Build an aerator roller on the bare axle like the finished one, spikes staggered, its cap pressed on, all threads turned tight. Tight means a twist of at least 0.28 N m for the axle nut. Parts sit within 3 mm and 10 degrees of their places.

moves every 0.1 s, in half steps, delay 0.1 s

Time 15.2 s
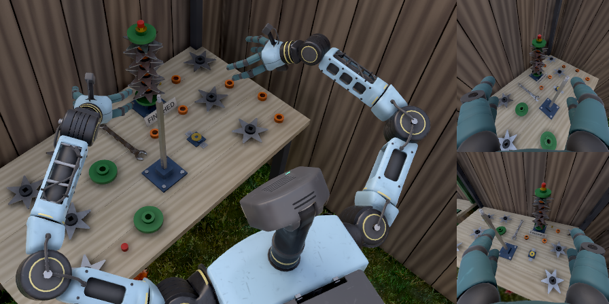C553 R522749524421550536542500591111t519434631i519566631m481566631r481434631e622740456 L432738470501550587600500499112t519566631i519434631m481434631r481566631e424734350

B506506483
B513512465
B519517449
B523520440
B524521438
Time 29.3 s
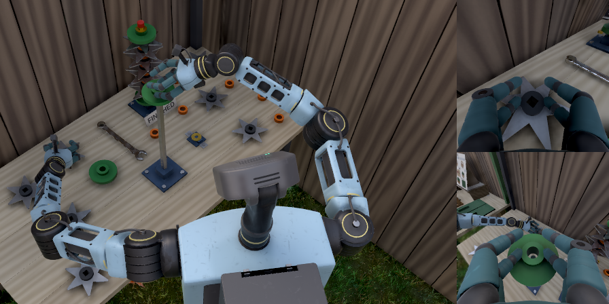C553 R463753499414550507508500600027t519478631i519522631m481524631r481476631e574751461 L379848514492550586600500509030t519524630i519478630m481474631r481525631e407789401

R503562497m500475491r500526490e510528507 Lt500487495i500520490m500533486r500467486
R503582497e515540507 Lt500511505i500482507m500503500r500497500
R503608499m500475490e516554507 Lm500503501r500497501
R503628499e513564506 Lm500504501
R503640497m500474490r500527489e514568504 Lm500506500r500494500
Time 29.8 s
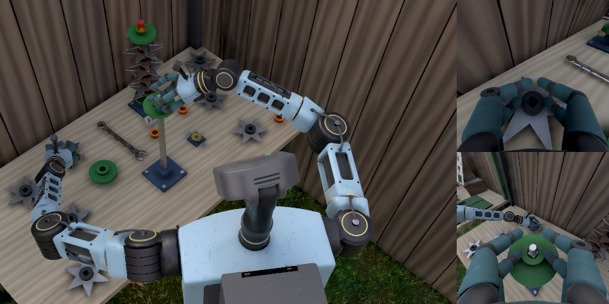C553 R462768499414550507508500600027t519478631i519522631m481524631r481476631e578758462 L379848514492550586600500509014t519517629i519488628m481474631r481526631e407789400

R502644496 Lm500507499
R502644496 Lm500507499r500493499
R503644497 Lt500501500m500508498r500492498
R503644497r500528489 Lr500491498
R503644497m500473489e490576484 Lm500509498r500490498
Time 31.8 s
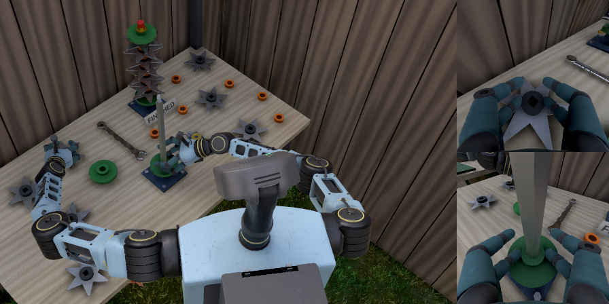C553 R463837499414550507508500600053t519465631i519535631m481528630r481472629e575794455 L379848514492550586600500509028t519522631i519478631m481475631r481525631e407789401

R533490495m500504501r500495501 L503466499m500518495r500481494
R562484493 L507438494500502500500
R587478493 L516416490500506500500m500519494r500480494
R605478502500506500500e599482504 L530406474500512500500
R613480517500514500500e602478498 L544404461500518500500m500520494r500479494
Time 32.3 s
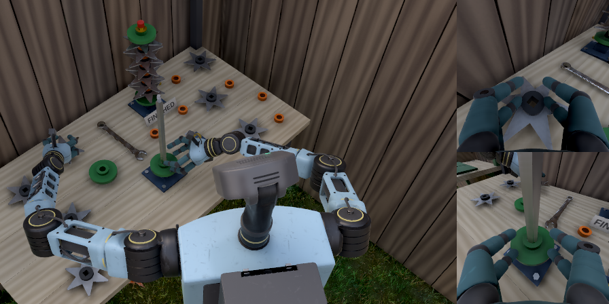C553 R475834498414550508510500600050t519467631i519533631m481532631r481467631e588793457 L381837513494550586600500507028t519522631i519478631m481475632r481525631e403779397

R616488535500524500500e595474495 L559404448500524500500
R615496552500532500500e583472492 L571404440500528500500r500478493
R612500567500540500500e573470489 L578404435500532500500m500521493
R610502572500544500500e565468488 L581402434500534500500m500522493r500477492
R609502574500546500500e556470488 L583404434500534500500
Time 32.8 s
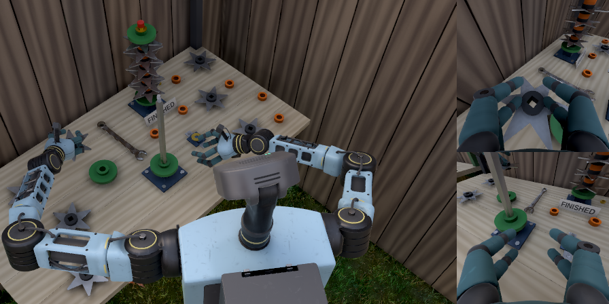C553 R498833510418550528532500595050t519467631i519533631m481532631r481467631e606787455 L394818501510550586599500488028t519522631i519478631m481475632r481525632e398769381

R609502574500546500500e549482485 L583402434500534500500r500476492
R610502577500546500500e545498479 L586402438500532500500m500523492
R610504577500546500500e538516474 L587402441500528500500m500524492
R610504577500546500500e532526473 L590400447502520501500r500475491
R612504577500548500500e526530472 L595402451500514500500
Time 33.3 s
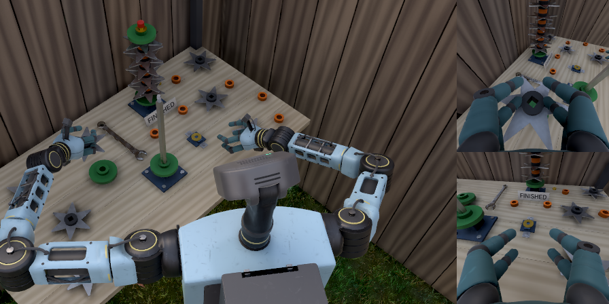C553 R520834526431550552561500580050t519467631i519533631m481532631r481467631e616786451 L411799489526550582595500469028t519522631i519478631m481475632r481525632e398764367

R612504577500548500500 L597400456m500525491r500474491
R611504579500548500500 L600400460500502500500m500526491
R611506579500548500500 L601400467500494500500
R611506579502548501500 L603402472502488501500r500473490
R610506577502548501500 L605402478503484499500m500527490
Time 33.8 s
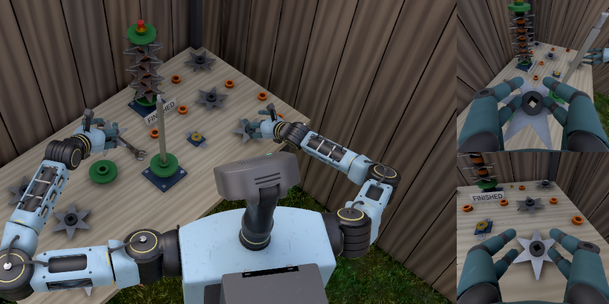C553 R543835543452550572583500556050t519467631i519533631m481533631r481467631e618792446 L431779481526551582595500470028t519522631i519478631m481475632r481525632e399761362

R608508576500548500500e485518500 L604404479503480499500
R598512573500544500500 L603406481501478498500m500528489r500472489
R585520569500538500500 L601406480501478498500
R557526554501526498500 L599408481501478498500m500529489r500471489e500488615
R532530536501516498500 L592414482503480499500e510478623
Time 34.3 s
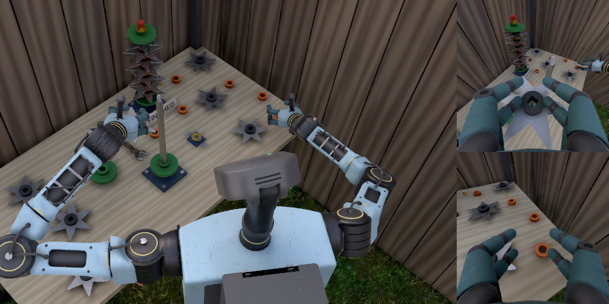C553 R562838558472550582595500532050t519467631i519533631m481533631r481467631e615794447 L450762478515551585598500483028t519522631i519478631m481475632r481525632e398761372

R513522519 L573430485502484501500r500470488
L553450489502488501500m500530488
R500504500500502500500 L530472492
L515486496m500531487r500469487
hold
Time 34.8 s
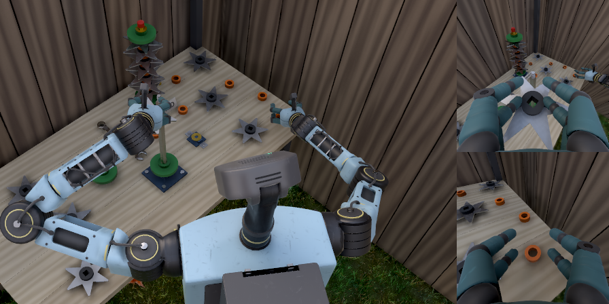C553 R564841561477550583596500527050t519467631i519533631m481533631r481467631e611796449 L462751476506550586600500492028t519522631i519478631m481475632r481524632e400757393

Lm500532487
hold
Lr500468486
Lm500533486
Lr500467485
R499498497
Lm500534485
Lr500466485
hold
Lm500535484r500465484
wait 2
R498508504 L501498512m500536484r500465483
R498522510 L503498528r500464483
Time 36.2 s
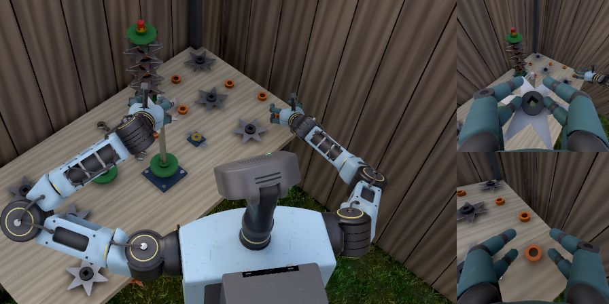C553 R564842561477550583596500527050t519467631i519533631m481533631r481467631e610796449 L462750477507550586600500492028t519522631i519478631m481476632r481524632e400757393

R497536516 L504500554m500536483
R496544518 L505500575m500537483
R499542513 L507500587500502500500r500463482
R499534506t500505500i500495500m500495500r500505501 L508500589m500537482
R500520500 L506504578m500538482e522498548
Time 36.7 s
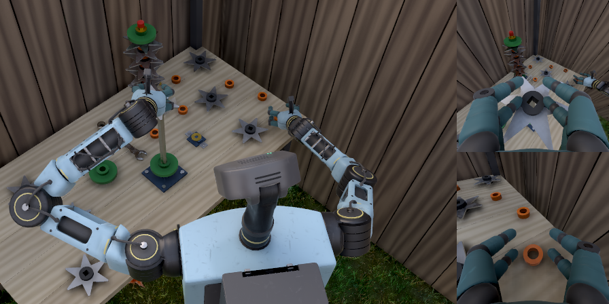C553 R564849565477550583596500527050t519467631i519533631m481532631r481467631e604797451 L463751490507551586600500492028t519522631i519478631m481476632r481525632e403757401

R499510497t500505500i500495500m500495500r500505500 L506508560r500462481e517498534
Rt500505500i500495500m500495500r500505500 L504520535e508506517
Rt500505500i500495500m500495500r500505500 L502530514m500538481
Rt500504499i500494499m500494499r500506499 L501538503m500539481
Rt500511497i500483495m500483495r500517495 L501540498r500461480
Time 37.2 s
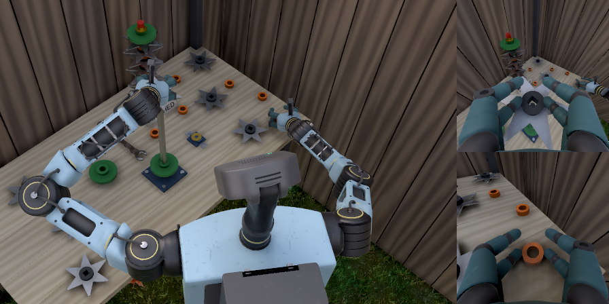C553 R563851565477550583596500527034t519475631i519526631m481525631r481475631e602798451 L464755500507550586600500491028t519522631i519478631m481476632r481525632e406758408

Rt500504499i500494499m500494499r500506499 L501548498
Rt500498501i500502501m500501501r500500501 L501556498
Rt500495502 L501580498m500539480
L502604496
L500624496
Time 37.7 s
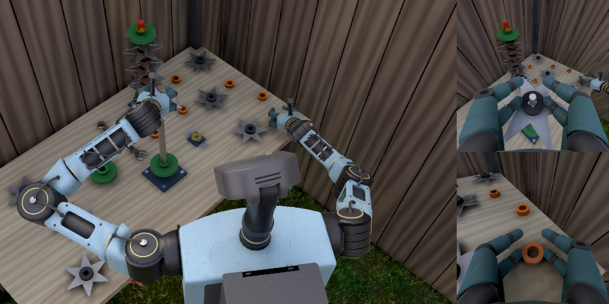C553 R563851565477550583596500527029t519477631i519523631m481524632r481476632e602798451 L464770500507550586600500492028t519522631i519478631m481476632r481524632e404764405

L500634496e491542476
L502638496e492540479
Rm500499499r500501499 L502640496e498540486
L502642496e501546489
Rm500498499 L502642496e506548496
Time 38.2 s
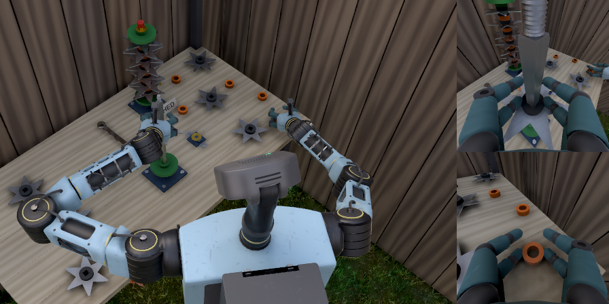C553 R563851565477550583596500527030t519477631i519523631m481524631r481476631e602798451 L464798500507550586600500492028t519522631i519478631m481476632r481524632e403773401

L502640496
L502636496t500507500i500493500m500533483r500467483
L502618496t500513500i500487500m500527487r500473487e513558495
L502594496m500525488r500475488e514556493
R502498496 L500568496m500523489r500477489e512546492
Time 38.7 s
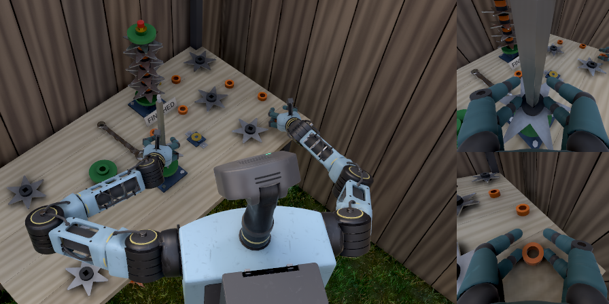C553 R563851565477550583596500527030t519477631i519523631m481524631r481476631e602798451 L464823500507550586600500491044t519531631i519471631m481476631r481525631e405782400

L500546496m500521490r500478490e510534493
Rm500498500 L500524496m500520491r500480491
Lm500518492r500482492
L500502496m500517494r500484494
Lm500515495r500485495
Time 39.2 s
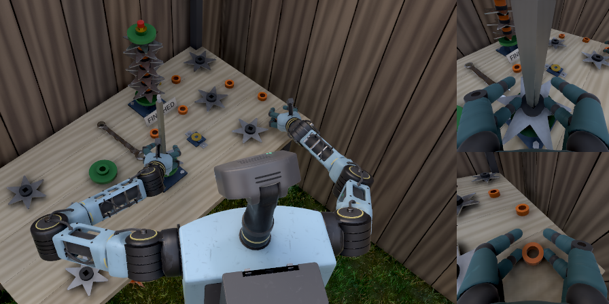C553 R564851565477550583596500527030t519477631i519523631m481524631r481476631e602798451 L464831500507550586600500491053t519535631i519466631m481475629r481525629e406789399

Rr500502500 Lm500513496r500487496
Lm500511497r500489497
Lm500509497r500490497
Lm500508498r500492498
Lm500506499r500494499
Lm500504499r500496499
Rr500502499 Lm500503500r500497500
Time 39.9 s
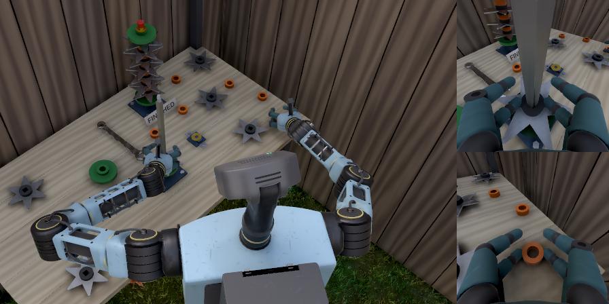C553 R564851565477550583596500527030t519477631i519523631m481524631r481476631e602798451 L464831500507550586600500491054t519535631i519466631m481474630r481526629e407789399

Lm500501500r500499500
Lm500499501r500500501
Lm500498501r500502501
Lm500497501r500503501
R500490496r500502500 L500496491m500495501r500505501
R500476496 L498494479m500494500r500506500e495506482
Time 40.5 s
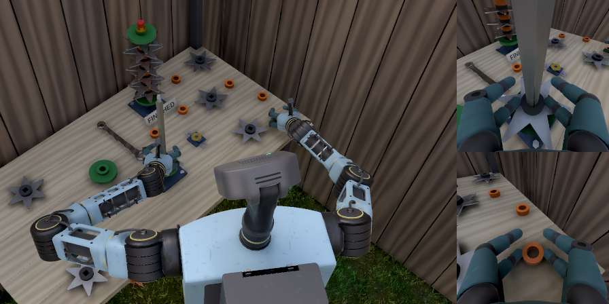C553 R564851565477550583596500527030t519477631i519523631m481524631r481476631e602798451 L464831500507550586600500491054t519535631i519466631m481472631r481528631e406789399

R496452494 L496488456m500494500r500506500e489506462
R490428489500498500500m500498500 L493482429e482498443
R473412477500496500500e543472498 L485478412500498500500e475482434
R456406462500492500500e544474496 L473480411500492500500e474466431
R442410449500490500500e538478493 L452486421500482500500
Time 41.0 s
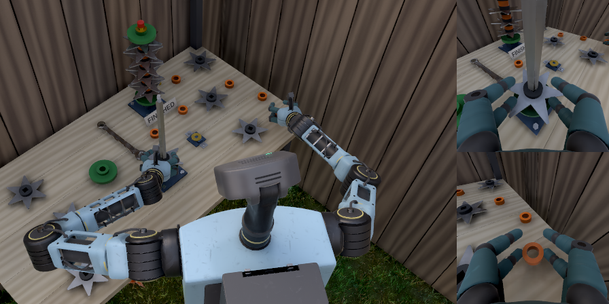C553 R561839563476550583596500528030t519477631i519523631m481524631r481476631e609795450 L462828488507550586600500492054t519535631i519466631m481465631r481535631e402786387

R432416442500488500500e529482494 L431494435500472500500
R427420438502488501500e522484495 L414500448500466500500e488478440
R423424436500486500500m500498499 L407504458500462500500e497500435
R422426436500486500500 L403506462500460500500e505518432
R421426433499486502500 L396506463502456501500e511528432
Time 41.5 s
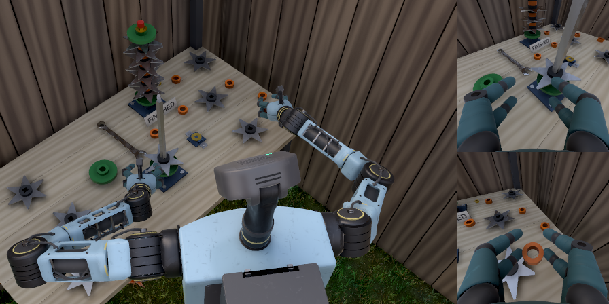C553 R547823551470550581593499536030t519477631i519523631m481524631r481476631e615791449 L447827476490550586599499512054t519535631i519466631m481465631r481535631e400782374

R415422431499486502500m500498499r500503500 L388506462501452503500e516536431
R412418427499484502500 L382508464501450503500e523544431
R411416426500484500500 L377508466499450502500e534560434
R411414426500484500500 L375508469499448502500e546580438
R411414426500484500500 L375508476501448503500e560596450
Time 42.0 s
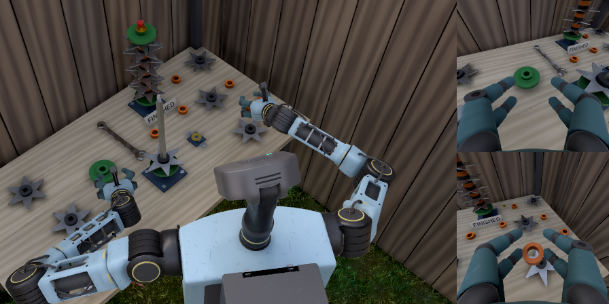C553 R531808538462550578590500544030t519477631i519523631m481524631r481477631e614788451 L426828470466550580592499539054t519535631i519466631m481465631r481535631e403788364

R411414426500484500500r500502499 L376508483502448501500e570606472
R411414426500484500500 L376510492502448501500e576610497
R411416424500484500500m500497500 L378510502500448500500e581610526
R411414424500484500500 L379510509500450500500e582606553
R411414424500486500500 L381510514500450500500e574590573
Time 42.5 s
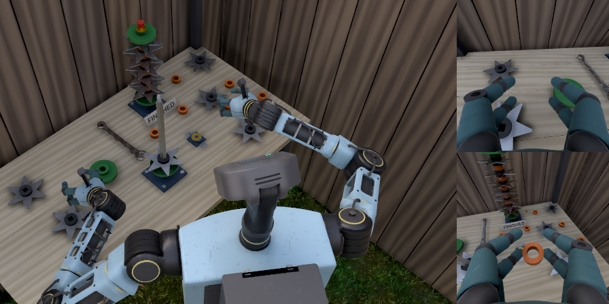C553 R512791523454550573585500553030t519477631i519523631m481524631r481477631e606783456 L399830467440550563572500569054t519535631i519466631m481465631r481535631e416808358

R412414427500486500500 L383510519500450500500
R412414427499484502500 L384510522500450500500
R413414425499484502500 L384510522500452500500
R411414424500484500500 L389514522500456500500e500496597
R411414424500484500500 L398520522500460500500e496488591
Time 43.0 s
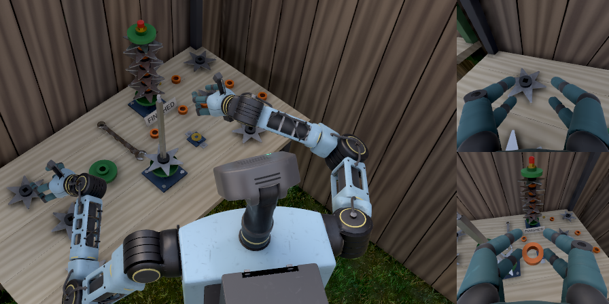C553 R493773508446550568578500562030t519477631i519523631m481523631r481476631e592776461 L374832470422550538544500590054t519535631i519466631m481465631r481535631e425819375

R415416426502484501500 L420526516500470500500
R420420430502486501500e425444501 L446528513
R434434441502488501500 L474520508502492501500
R453450454m500498500 L491510505
R473470472499494502500r500503499
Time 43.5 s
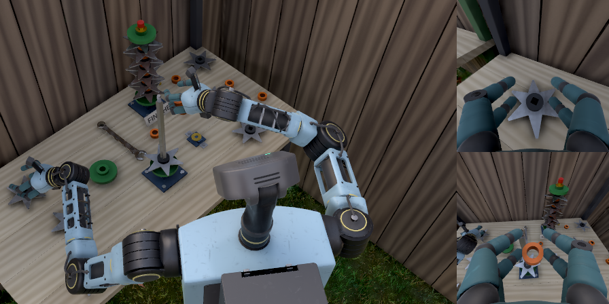C553 R474756493440550562571499570030t519477631i519523631m481523631r481476631e574764462 L357838473416550522525500597054t519535631i519466631m481465631r481535631e425818388

hold
hold
hold
Rm500497499
hold
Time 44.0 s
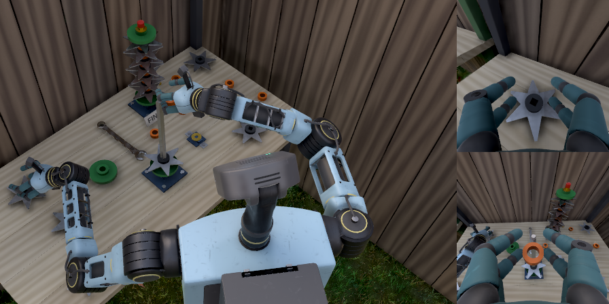C553 R471753490438550560570500571030t519477631i519523631m481524632r481477631e572763462 L357838473416550522525500597054t519535631i519466631m481465631r481535631e425818388

hold
hold
R504500500r500502500
R506500501
hold
hold
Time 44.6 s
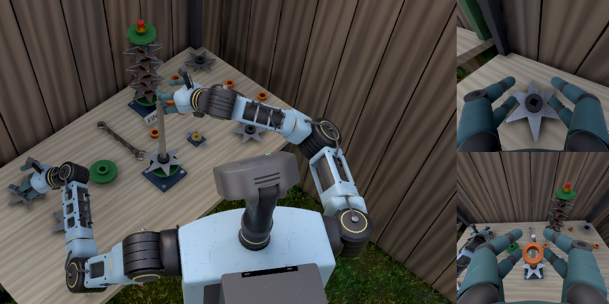C553 R472753491438550561570500571030t519477631i519523631m481523631r481476631e573763462 L357838473416550522525500597054t519535631i519466631m481465631r481535631e425818388

R503498497m500498499
hold
hold
R492500507 L496508500e509506509
R480500519 L491520505e519510517
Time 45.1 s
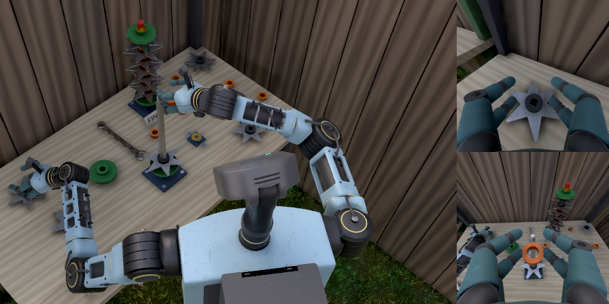C553 R472753491438550560570500571030t519477631i519523631m481523631r481476631e572763462 L357838473416550522525500597054t519535631i519466631m481465631r481535631e425818388

R464502536 L486536507e521510521
R454504547r500503499 L485544509e515504520
R460512539 L491544505
R473522525m500498500 L497534503t500494500i500506500m500506500r500494500
R489530510 L500520500t500488500i500512500m500512500r500488500
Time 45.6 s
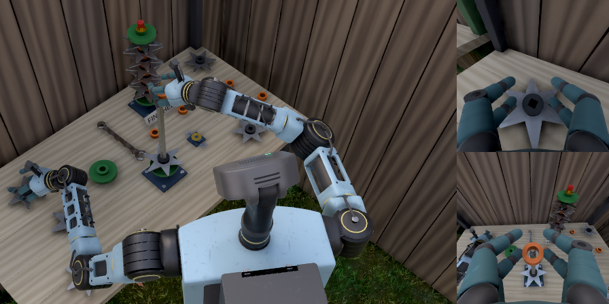C553 R465754498438551560570500571030t519477631i519523631m481524631r481477631e567762461 L354845475416550522525500597054t519535631i519466631m481465631r481535631e428819391

R499536502 L503508499t500488500m500512500r500488500e510506507
R503540499 Lt500497499i500505499m500506499r500494499
R501546498 Lt500491498i500515496m500516496r500485496
R501560498 Lt500485494i500525490m500527489r500473489
R501578498r500502500e515542500 Lt500480492i500530486m500534485r500466485
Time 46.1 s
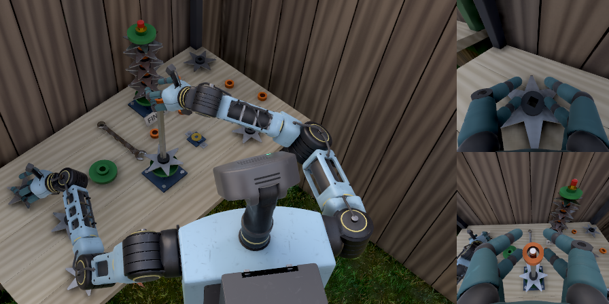C553 R463763499438550561570500571030t519477631i519523631m481524631r481477631e567768461 L354848475416550522525500597025t519522630i519481629m481475631r481526631e429820392

R503602499e518550499 Lt500487494i500520490m500532486r500468486
R503622499e521560497 Lt500511506i500483508m500503501r500497501
R503634497e517568492 Lt500512506
R503640497e517572488 Lt500511505i500481508m500504501r500496501
R502642496e514570484 L501500498m500506500r500494500
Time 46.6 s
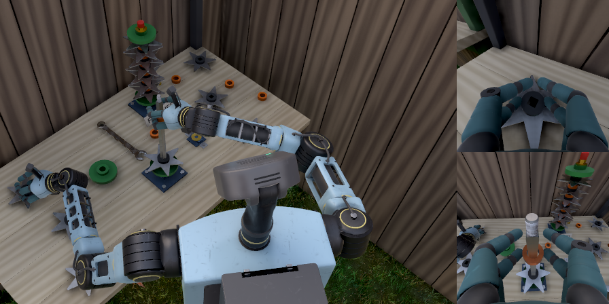C553 R463786499438550561570500571030t519477631i519523631m481524631r481476631e571780460 L354848475416550522525500597019t519519630i519484630m481474632r481526632e429820392

R503644497m500497500e511568481 Lr500493499
R503642497e508568477 Lm500507499r500492499
R502638496e505562476 Lm500508498
R502620496e501552478 Lr500491498
R502596496t500494500i500505500m500503499r500497499 Lm500509498r500490498
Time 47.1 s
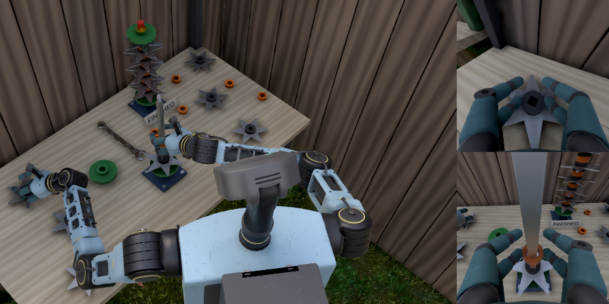C553 R463813499438550561570500571030t519477631i519523631m481523631r481476631e573791457 L354848475416550522525500597028t519522631i519478631m481474632r481526632e429820392

R503568497t500490500i500510500m500509499r500491499 Lm500510497r500489497
R502546496m500511499r500489499
R501526498m500508500r500492500 Lm500511497r500488497
Rr500497501 Lm500512497r500488497
Lr500488496
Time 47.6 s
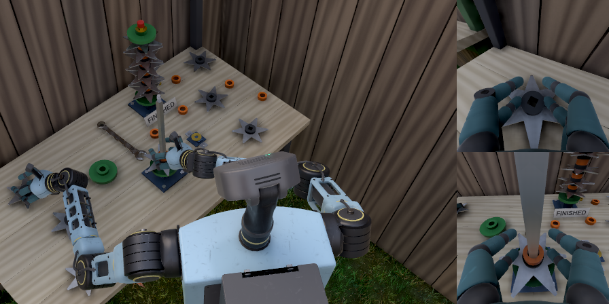C553 R463827499438550561570500571048t519467631i519532631m481532631r481467630e573798453 L354848475416550522525500597028t519522631i519478631m481474632r481525632e429820392

R503500499 Lm500513496r500487496
Lm500514496
Lr500486496
R507496494 L501492498m500515496r500485496
R516494485 L501478498
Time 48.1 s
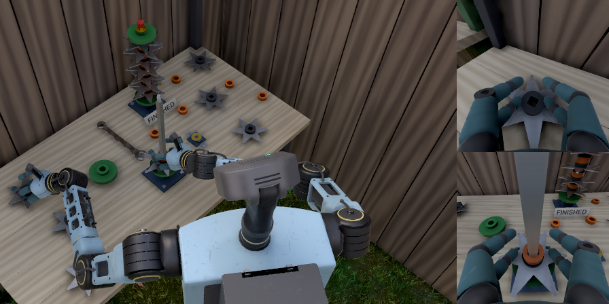C553 R463828499438550561570500571050t519467631i519533631m481533631r481467631e573798453 L354848475416550522525500597028t519522631i519478631m481475632r481525632e429820392

R531488470 L504456500500502500500m500516495r500484495
R551482451e552504502 L512428503500504500500
R571478445e570504501 L528412511500512500500m500517495r500483495
R589476449500504500500e584502499 L546406519499520502500m500518495
R604478466500506500500e595498495 L566408528499528502500r500482495
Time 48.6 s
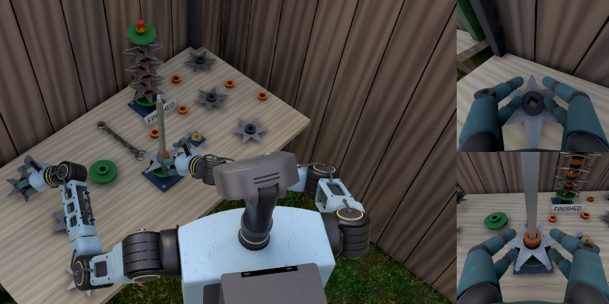C553 R474825491438550561570500571050t519467631i519533631m481533631r481467631e584799453 L357835477418550526530500595028t519522631i519478631m481475632r481525632e428819391

R617482490500508500500e603492492 L583412536500536500500m500519494r500482494
R625484511500510500500e610486486 L593414536500542500500r500481494
R630488524500510500500e610480480 L599414534502544501500m500520494
R631488531500512500500e611474474 L602412527502546501500r500480494
R632488534501512498500e607468468 L604412519500546500500m500521494
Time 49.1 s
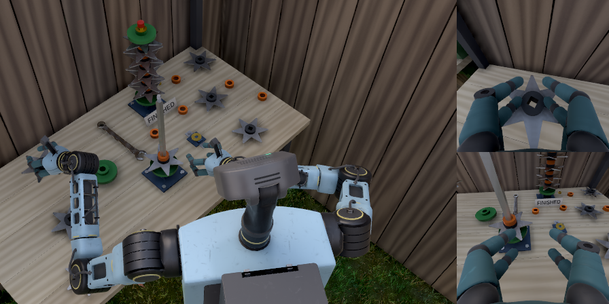C553 R496822491442550564574500567050t519467631i519533631m481533631r481467631e602798451 L374819484426550546553500585028t519522631i519478631m481475632r481525631e427819388

R633488536500512500500e606464460 L603412510500546500500m500521493r500479493
R633488536500512500500e602460454 L603412501500546500500m500522493
R629488535500512500500e593458450 L604412495500546500500r500478493
R624488532500512500500e586456447 L604412488500548500500m500523493
R606490528501510498500 L604412484500548500500m500523492r500477492
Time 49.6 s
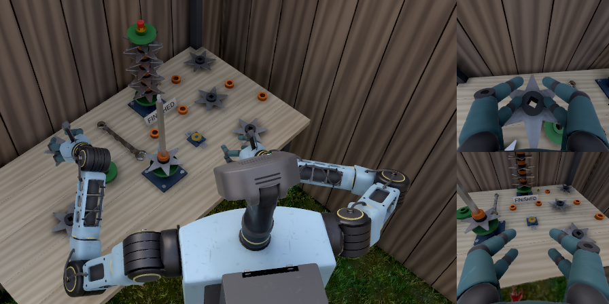C553 R525819500448550569580500560050t519467631i519533631m481533631r481467631e627788441 L397800485447550568579500561028t519522631i519478631m481475632r481525631e423817386

R579492520501508498500 L602414483501548498500m500524492
R551496513 L602412483501546498500r500476492e480478519
R526498505 L602412483500546500500m500525492
R513500501500502500500 L602412483500546500500m500525491
L601412482500546500500m500526491r500475491
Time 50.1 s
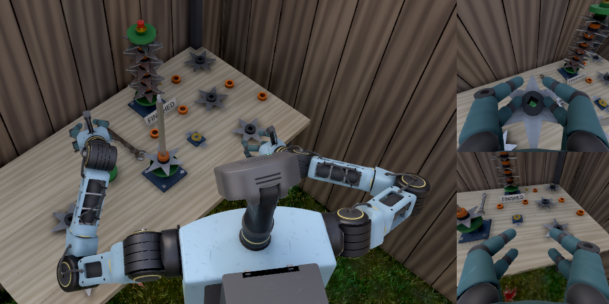C553 R536819503450550571582500557050t519467631i519533631m481533631r481467631e634784436 L419782483472550582595500533028t519522631i519478631m481475632r481525632e419812390

R501498498 L601412482500548500500
L601412480501548498500m500526490r500474491
L603412481501548498500m500527490e487450567
L603412481501548498500r500473490e475432559
L601412482500546500500m500528489e466418550
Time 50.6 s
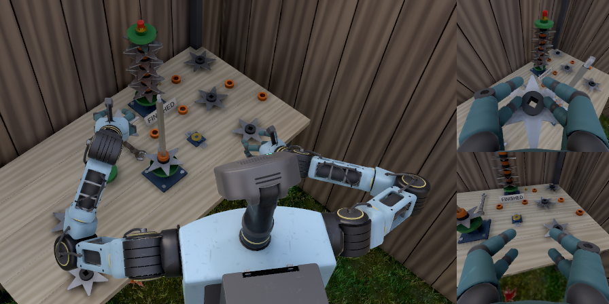C553 R536819503451550571582500557050t519467631i519533631m481533631r481467631e634784436 L438767480497550586600500503028t519522631i519478631m481475632r481525632e418806400

L596416482500544500500r500472490e470416546
L582428485501538498500e479426537
L563444487501530498500m500529488r500471489e485440524
L539464491501520498500e487458509
L520478494m500530488
